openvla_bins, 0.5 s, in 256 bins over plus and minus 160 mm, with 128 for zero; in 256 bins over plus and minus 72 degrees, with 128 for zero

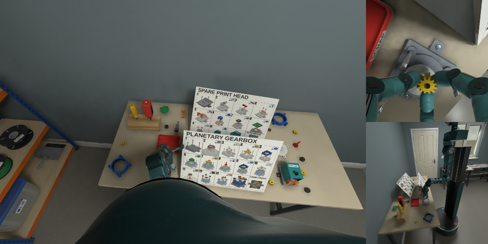R -86 213 818, 2 55 83, -7 83 -55, 20, tips 0 -18 152, 16 9 152, -16 9 152. Base. Camera 873, 0 -57 -82

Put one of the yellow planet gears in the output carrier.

128 132 135 128 128 128 10 128 128 128 128 128 128 128 128 128 128 128 128
